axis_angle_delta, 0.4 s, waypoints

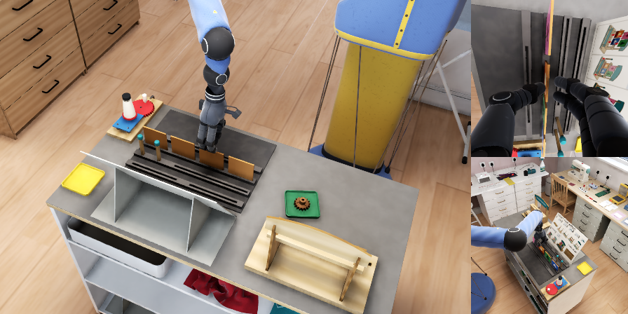R 775 -372 983, 12 1 -99, 99 4 12, 14, tips 0 -19 176, 15 18 178, -15 18 178. Base. Camera 1704 128 2095, -61 -27 -74, -44 90 3

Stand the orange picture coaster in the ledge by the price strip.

position: -0.1 -0.3 -3.5; rotation: 0.15 -0.99 -0.04 0.4; gripper: 1.4; thumb: 0.0 0.0 0.0; index: 0.0 -0.1 0.0; middle: 0.0 0.0 0.0
base: 0.0 0.0 0.0
